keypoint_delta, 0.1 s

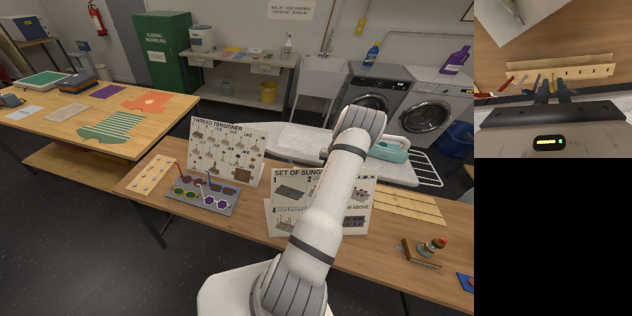R 459 699 642, 0 100 2, -93 -1 36, 16. Base. Head -13 44. Camera 1637, 0 69 72, 100 0 0

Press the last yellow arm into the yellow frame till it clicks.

R500508500500500500500501500 B500500500
